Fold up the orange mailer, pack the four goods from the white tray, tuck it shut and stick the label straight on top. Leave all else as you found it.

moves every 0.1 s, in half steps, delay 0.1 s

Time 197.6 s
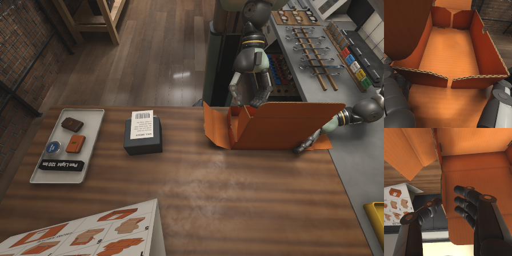C559 R543603336500572430600500500024t500478645i523520647m500520647r477520646e508491364 L596644336413550499498500600126t500591634i523404633m500417641r477419643e683578403

Lt500487507r500511504
R497502497
R495510489502500499500 Lt500486508i500502502m500509505r500512505
R494516481504502498500
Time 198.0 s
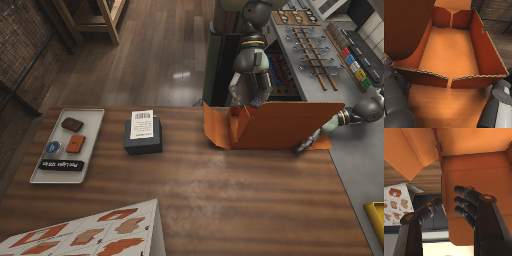C559 R543604335500572430600500500024t500478645i523520647m500520647r477520646e508491364 L596644336413550499498500600126t500590635i523405634m500417641r477419642e683578403

R493516479 Lt500485508i500503502m500510504r500514505
R493514484503500501500
R495510489 Lt500484508i500503501m500510504r500515505
R495506494502500499500 Lt500483509i500503502r500516506
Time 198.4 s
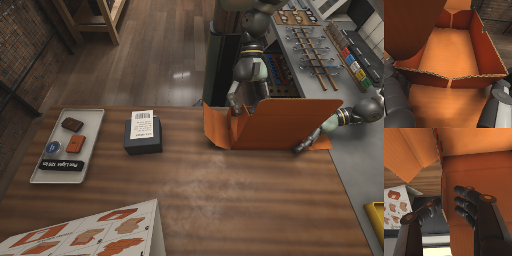C559 R542607331499574432600500499024t500478645i523520647m500520647r477520646e504494361 L596644336413550499499500600126t500590635i523407636m500418642r477420643e683578403

R497502497
Lt500481509m500511505r500517506
hold
Lt500480509i500504502r500518506
Rt500503500i500496500m500496500r500497500 Lt500480510i500505503m500512505r500519507
Rt500505500i500495500m500495500r500495500
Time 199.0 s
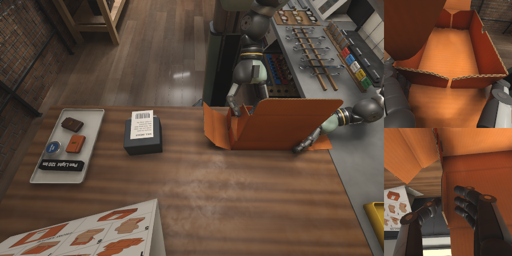C559 R542608330500574433600500500024t500478645i523520647m500520647r477520646e502495360 L596644336413550499499500600126t500589636i523409637m500418641r477420643e683578403

Ri500494500m500494500 Lt500478510i500504503m500513506r500521507
Rt500505500i500494500m500494500r500495500
Rt500505500i500494500m500494500r500495500 Lt500476510i500505503m500514505r500522507
Rt500500501i500494500m500494500r500495500
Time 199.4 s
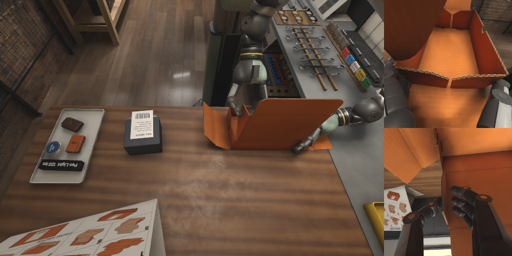C559 R542608330500574433600500500012t500483645i523514647m500513647r477515646e502495360 L596644336413550499498500600126t500589636i523409637m500418642r477420643e683578403

Rt500499500i500494500m500494500r500495500 Lt500476511i500507504m500514506r500523508
Ri500494500m500494500r500495500
Ri500495500m500495500r500495500
Rr500495500
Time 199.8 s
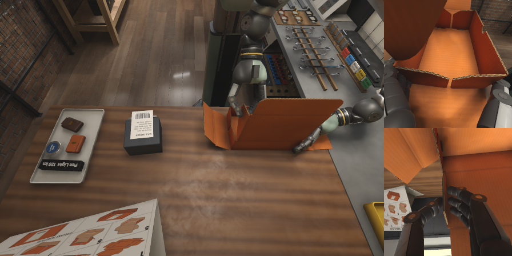C559 R542608330500574433600500500005t500483645i523507647m500506647r477509647e502495360 L596644336413550499498500600126t500590636i523410638m500419642r477420643e683578403

Rt500504499i500498499m500498499r500499500
Rt500514495i500494497m500494497r500495498
Rt500503500i500499500m500500499r500498500
Rt500507497i500495498m500495498r500496498
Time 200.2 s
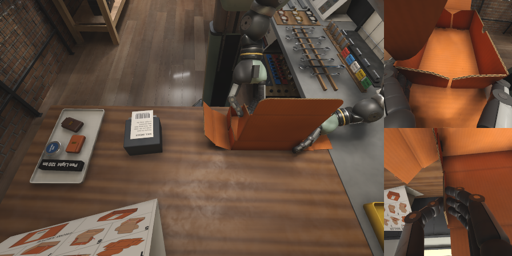C559 R542608330500574433600500499000t500487644i523504646m500503646r477505646e502495360 L596644336413550499498500600126t500590636i523410638m500419642r477420643e683578403

Rt500517492i500489495m500489495r500491496
Rt500527483i500483491m500483491r500486492
Rt500526484i500485492m500484492r500487493
Rt500526485i500485492r500487494 Lt500476511m500513505r500524507
R497496493507500501500
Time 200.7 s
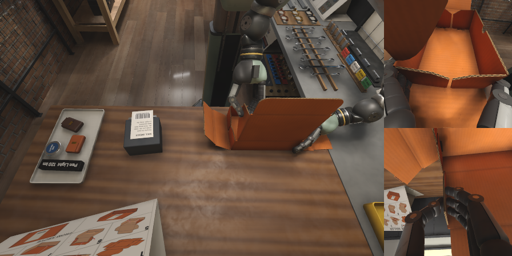C559 R542608330500574433600500499000t500488643i523502646m500502646r477502645e502495360 L596644336413550499498500600126t500590636i523410638m500419642r477420643e683578403

R498490470522502501500
R497484451535502500500i500484492
R496486443541500499500
R497492440541498499500e440528494
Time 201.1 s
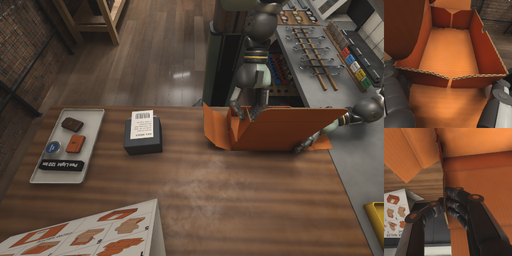C559 R542607326499581441600500498000t500488643i523502646m500502646r477502645e490495361 L596644336413550498498500600126t500590636i523410638m500419642r477420643e683578403

R498498442541498499500e471538485
R496506443542500501500 Lt500475511i500510505m500515506r500526508
R498512446541500499500 Lt500468510i500511504m500515506r500510504
R497518449541500499500r500486492 Lt500508498i500503502m500492498r500484495
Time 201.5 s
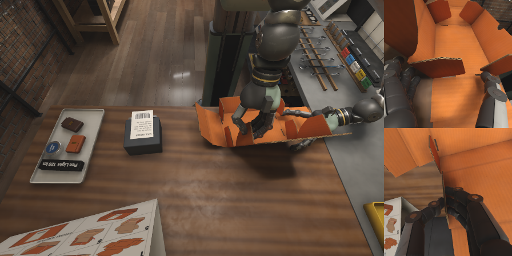C559 R542607312499596473600500499000t500488643i523501646m500502646r477503646e483501359 L596644335414550498498500600123t500571645i523416641m500430647r477437649e683578403

R497518460533500500500 Li500502502r500480493
R500510480515500500500 Lr500478491
Lt500509496r500486493
Li500502501m500498499r500492496
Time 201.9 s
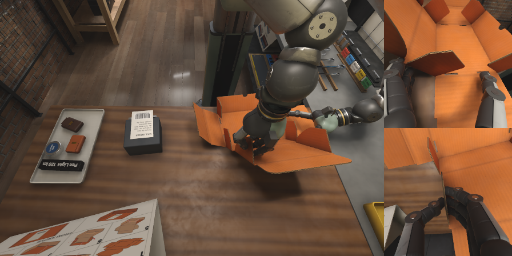C559 R542611303500600497600500499000t500488643i523501646m500502646r477503646e491508355 L596644335414550499498500600126t500576644i523420643m500424645r477421644e683578403

Lr500502501
Lr500506504
R498498501 Lr500507504
R497500499502500499500 Li500502501
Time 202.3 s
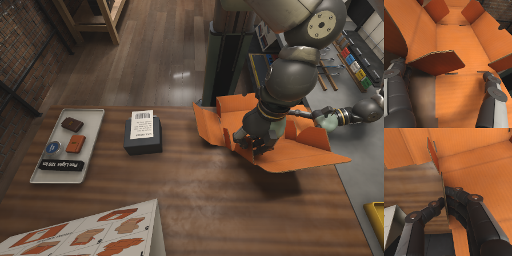C559 R541610304500600496600500499000t500488643i523501646m500502646r477503646e491507355 L596644336413550499498500600126t500579642i523421644m500422645r477417642e683578403

R498504490509500500500 Li500501501
R498512481518500501500e548536485
R497520475524500500500e566556481 Lr500501500
R497522475524500500500i500486492r500485492e579560484
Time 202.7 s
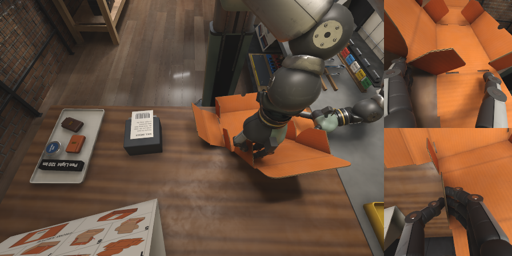C559 R542612301500600503600500500000t500488643i523501646m500502646r477503646e496511353 L596644336414550499499500600126t500580642i523422645m500422644r477421644e683578403

R501512487513500501500 Li500500499
R500500504500500500500
R494486525483502501500e442486502
R494472540470500501500e400482506
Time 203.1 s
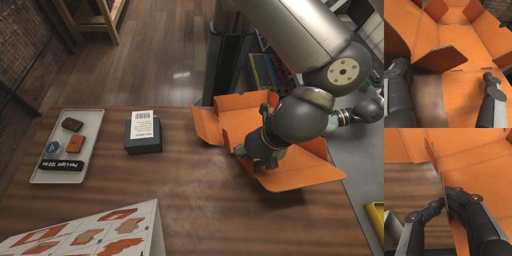C559 R542615298500599515600500500000t500488643i523501646m500502646r477503646e504517351 L596644335413550499499500600126t500579642i523423645m500422644r477422645e683578403

R495466548460500498500
R498466554455500498500
R503474551461500500500t500525486r500484491 Li500500501
R504486529480500500500
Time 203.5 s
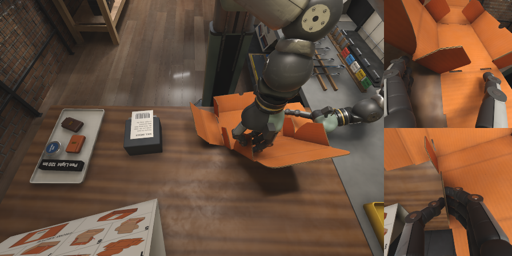C559 R541609307500599486600500499000t500488643i523501646m500502646r477503646e482512354 L596644336414550499499500600126t500579642i523422644m500422644r477422644e683578403

R500496509496500500500
R498500501
hold
hold
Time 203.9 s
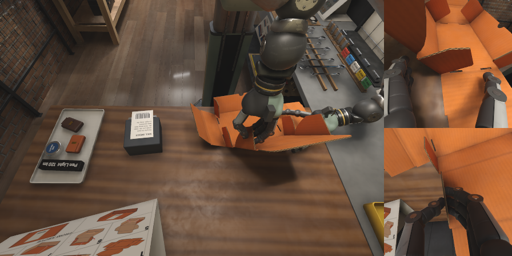C559 R542607310500597477600500499000t500488643i523501646m500502646r477503646e479510356 L596644336413550499499500600126t500579642i523422645m500422644r477422644e683578403

hold
R496498506
hold
R496498502
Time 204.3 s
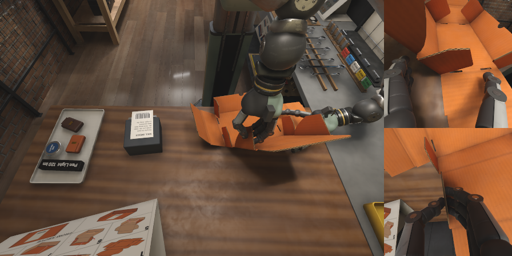C559 R542607311500597478600500499000t500488643i523501646m500502646r477503646e479510356 L596644336413550499499500600126t500579642i523422645m500422644r477422644e683578403

hold
hold
R499496512492500501500t500521489i500488494m500487494r500486492
R498494521487500499500t500509496i500495498m500494498r500494497
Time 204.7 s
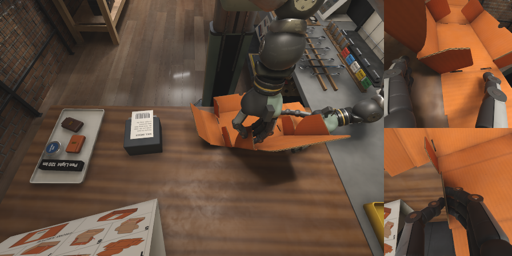C559 R541607311500597478600500499000t500488643i523501646m500502646r477503646e479510356 L596644336413550499499500600126t500579642i523422645m500422644r477422644e683578403

R497494519488500499500t500499500i500501500m500501500r500501500
R499494512
R499492507498500501500r500501500
R499482507t500500499i500501500m500501500
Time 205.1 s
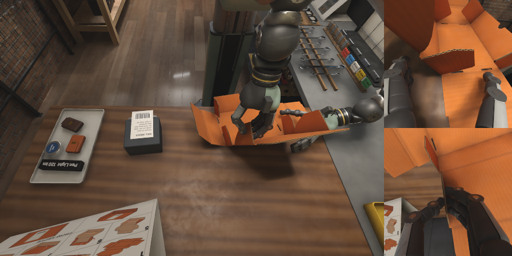C559 R541606313500596471600500499000t500486644i523503646m500504646r477505646e477509357 L596644336413550499499500600126t500579642i523422645m500422644r477422644e683578403

R499464513t500498500i500502500m500502500r500502500
R493450523500498496500t500494500i500508500m500508499r500507499
R465458540504494480500t500488501i500515501m500514500r500515500
R434476554510490465500t500487501i500517501m500516501r500516501e348516562
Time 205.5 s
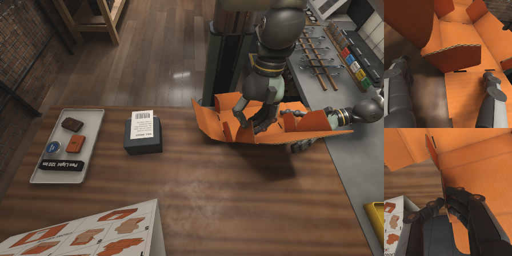C559 R542601315500595470600500500003t500484644i523504646m500505646r477506646e474505359 L596644336413550499499500600126t500579642i523422645m500422644r477422644e683578403

R412502553512490457500t500491501m500512501r500511501e327540584
R405522547512490457500t500496500i500507500e336568598
R399534539512490459500t500499500m500503500r500502500e353582612
R391538531511490462500t500501500i500502500 Li500500499
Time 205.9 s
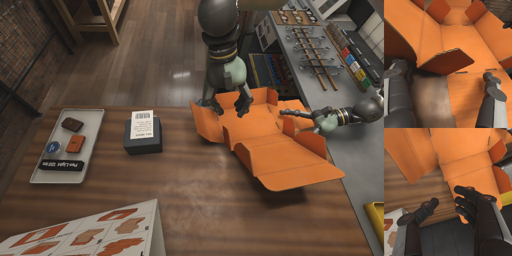C559 R525598327530593478595470506031t500472645i523521647m500521647r477522647e440514376 L595644336414550499498500600126t500579642i523422645m500422644r477422644e683578403

R389548526510492463500t500502500
R394562522508492464500t500503500
R421580514505492463500
R459594506502494460500
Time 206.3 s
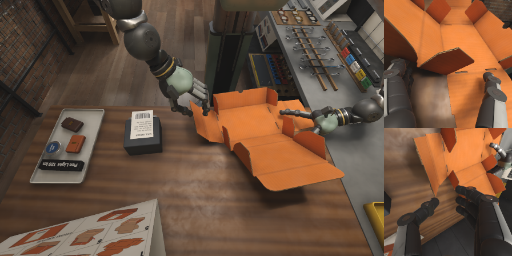C559 R502609332556582488583444508031t500474645i523523647m500523647r477523647e418532401 L596644336414550499498500600126t500579642i523422644m500422644r477422644e683578403

R490594502500496467500 Li500500501
R510576502500496476500
R521554502499498483500
R521538504500498489500
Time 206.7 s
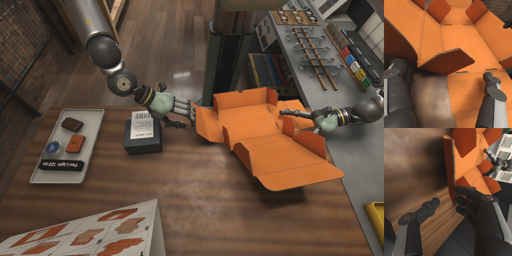C559 R498628333575565491566425511030t500475645i523523647m500523647r477523647e418541402 L595644336414550499498500600126t500579642i523421644m500422644r477422644e683578403

R515522504499500494500
R508508503
R503500501
hold
